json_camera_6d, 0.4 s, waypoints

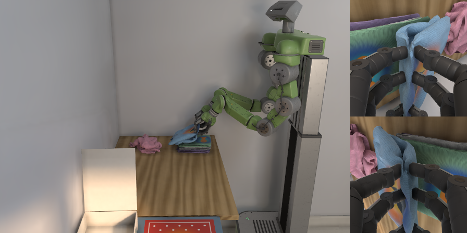R 150 54 2160, -58 78 24, 81 56 14, 2, tips 17 -11 144, 18 7 143, -18 9 144, -18 -9 144. L 142 93 2049, -56 72 42, -82 -56 -14, 2, tips 19 11 144, 18 -7 144, -18 -9 144, -18 9 144. Base. Camera 910, -1 -94 -33
{"right": {"position": [0.150, 0.054, 2.160], "rotation": [0.024, -0.278, 0.960, 0.814, 0.563, 0.143], "gripper": 0.002, "thumb": [0.017, -0.011, 0.144], "index": [0.018, 0.007, 0.143], "middle": [-0.018, 0.009, 0.144], "ring": [-0.018, -0.009, 0.144]}, "left": {"position": [0.142, 0.093, 2.049], "rotation": [-0.134, 0.421, -0.897, -0.818, -0.558, -0.140], "gripper": 0.002, "thumb": [0.019, 0.011, 0.144], "index": [0.018, -0.007, 0.144], "middle": [-0.018, -0.009, 0.144], "ring": [-0.018, 0.009, 0.144]}, "base": [0.000, 0.000, 0.000]}

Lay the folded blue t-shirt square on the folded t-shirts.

{"right": {"position": [0.172, 0.076, 2.167], "rotation": [0.023, -0.278, 0.960, 0.807, 0.572, 0.147], "gripper": 0.000, "thumb": [0.018, 0.011, 0.132], "index": [0.018, -0.021, 0.125], "middle": [-0.018, -0.022, 0.125], "ring": [-0.018, 0.022, 0.125]}, "left": {"position": [0.165, 0.115, 2.056], "rotation": [-0.135, 0.424, -0.896, -0.809, -0.569, -0.148], "gripper": 0.000, "thumb": [0.018, -0.011, 0.132], "index": [0.018, 0.022, 0.126], "middle": [-0.018, 0.022, 0.125], "ring": [-0.018, -0.023, 0.124]}, "base": [0.000, 0.000, 0.000]}
